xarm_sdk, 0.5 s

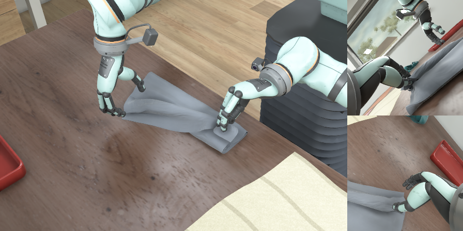R 680 -71 58, -44 8 -89, 90 0 -44, 50, tips 13 8 104, 18 70 105, 3 71 105. L 588 95 45, 69 -7 -72, -72 0 -69, 0, tips 12 -31 105, 18 -40 105, 4 -40 106. Base. Camera 1014 500 629, -44 -57 -69, -75 65 -6
right.set_servo_cartesian([680.4, -71.4, 58.2, -153.7, -4.2, 88.0])
right.set_gripper_position(525)
right.move_thumb(12.6, 8.2, 104.3)
right.move_index(18.1, 70.1, 105.3)
right.move_middle(3.2, 71.1, 105.2)
left.set_servo_cartesian([588.5, 95.3, 45.2, -136.1, -2.8, -92.6])
left.set_gripper_position(0)
left.move_thumb(11.7, -31.2, 105.2)
left.move_index(18.2, -39.8, 104.7)
left.move_middle(4.1, -39.9, 105.6)
base.move(0.0, 0.0, 0.0)

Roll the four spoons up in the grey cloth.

right.set_servo_cartesian([667.9, -73.3, 58.7, -153.7, -4.2, 88.0])
right.move_thumb(12.8, 8.3, 104.4)
right.move_index(18.4, 70.8, 105.6)
right.move_middle(3.2, 71.1, 105.1)
left.set_servo_cartesian([576.3, 93.4, 45.5, -136.1, -2.8, -92.6])
left.move_thumb(14.1, -51.3, 97.2)
left.move_index(16.0, -27.8, 98.7)
left.move_middle(4.2, -33.7, 102.3)
base.move(9.1, 1.0, 0.0)
